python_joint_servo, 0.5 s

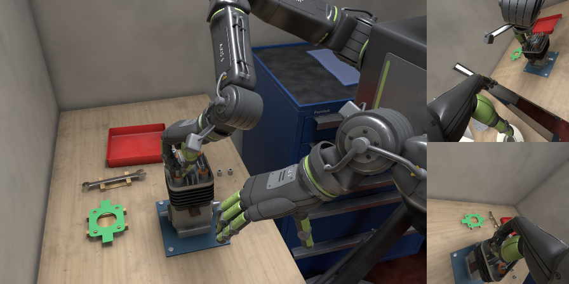R joints 117 19 -125 105 77 -92 136, 501 -164 203, 7 -11 -99, 56 -82 13, 4, tips 16 36 124, 24 55 125, 6 55 124, -10 40 63, -21 40 58. L joints 101 51 -87 118 83 -65 33, 452 113 276, 0 0 -100, -78 62 0, 96, tips 15 12 123, 21 -106 124, 4 -106 125, -13 -107 122, -28 -104 102. Torso joints 432. Base. Camera 667 438 706, -31 -76 -57, -93 38 0
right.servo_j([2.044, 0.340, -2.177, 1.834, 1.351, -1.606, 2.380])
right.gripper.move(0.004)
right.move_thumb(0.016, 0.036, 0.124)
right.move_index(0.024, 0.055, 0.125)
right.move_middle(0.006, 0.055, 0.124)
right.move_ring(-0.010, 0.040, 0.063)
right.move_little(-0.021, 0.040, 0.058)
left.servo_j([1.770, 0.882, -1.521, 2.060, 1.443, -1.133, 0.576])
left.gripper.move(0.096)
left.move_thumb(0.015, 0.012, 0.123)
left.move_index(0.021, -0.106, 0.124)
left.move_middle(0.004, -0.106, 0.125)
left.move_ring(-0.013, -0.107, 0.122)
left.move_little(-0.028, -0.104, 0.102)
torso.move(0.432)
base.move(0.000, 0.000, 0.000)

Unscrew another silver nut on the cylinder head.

right.servo_j([2.089, 0.758, -2.181, 2.022, 1.140, -0.965, 1.353])
right.gripper.move(0.000)
right.move_thumb(0.016, 0.048, 0.119)
right.move_index(0.022, 0.048, 0.123)
right.move_middle(0.006, 0.051, 0.123)
right.move_ring(-0.010, 0.040, 0.059)
right.move_little(-0.021, 0.040, 0.054)
left.servo_j([1.770, 0.883, -1.521, 2.059, 1.444, -1.133, 0.574])
